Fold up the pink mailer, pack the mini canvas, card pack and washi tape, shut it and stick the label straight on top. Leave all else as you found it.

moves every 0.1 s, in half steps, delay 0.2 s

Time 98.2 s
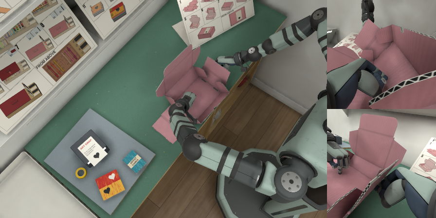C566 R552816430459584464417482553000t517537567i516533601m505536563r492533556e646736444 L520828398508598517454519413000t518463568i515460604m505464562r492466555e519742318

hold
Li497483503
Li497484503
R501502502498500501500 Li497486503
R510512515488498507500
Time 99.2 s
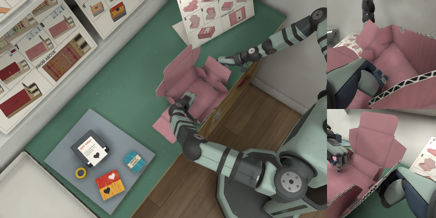C566 R555819434455577455417482553000t517537567i516533601m505536563r492533556e649740444 L520828398508598517454519413000t518463568i515460604m505464562r492466555e519742318

R547504550490490508500i499506503e538514498
R562482560509490496500 Li497485503
R566466549522494489500i499504502 Li497484504
R560464528527498487500 Li497486504
R548468501532504488500 Li497488504
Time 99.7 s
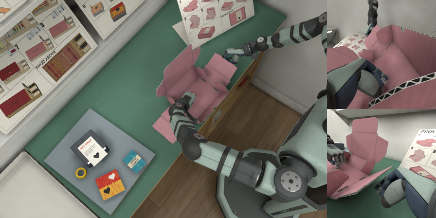C566 R569818447456574450414481548000t517537567i515539604m505536563r492533556e660741444 L520828398508598517454519413000t518463568i515460603m505464562r492466555e519742318

R537472479534506489500 Li498489503
R532472466534508489500
R531474464532510490500 Li498490502
R531474464535510491500
R531472464535508491500 Li498491503
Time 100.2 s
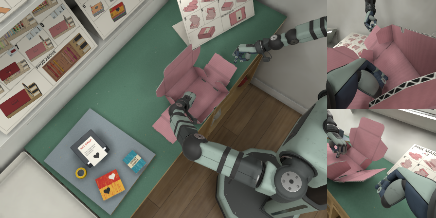C566 R580810443462589476415476547000t517537567i514540605m505536563r492533556e677734440 L520828398508598517454519413000t518463568i515461604m505464562r492466555e519742318

R531472464534508489500 Li498492503
R530474467532508490500 Li498490503
R519484478521506494500 Li498493502
Li498490503
R497500499502500499500 Li499495502
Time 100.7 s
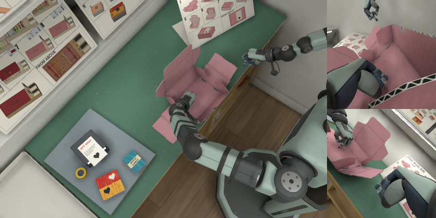C566 R588804436468595505416469544000t517537567i514540605m505536563r492533556e689737435 L520829398508598517454519413000t518463568i515461603m505464562r492466555e519742319

Li499497502
Li499498501
Li499498501
R499500498 Li500499500
Rt500500502i500502501 L498524490
Rt500499513i499513503m500500508r500500503
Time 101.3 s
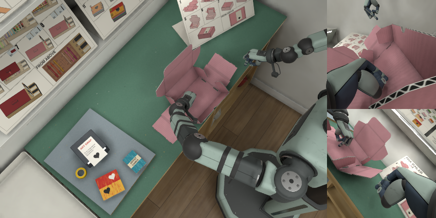C566 R588804436468595506416469544000t517537567i514540605m505536563r492533556e689737435 L521829399508598517454519413000t518463568i515463603m505464562r492466555e519742319

Rt498486531i500528504m499509526r500500518 Li500499501
Rt496463534i501537501m498534539r498520540 Li500500501
Rt496458523i503533498m499545533r497549542 Li500501500
Rt497466506i504524496m500542516r497550526 Li500503499
Rt499483498m500525502r500537506 Li500501499
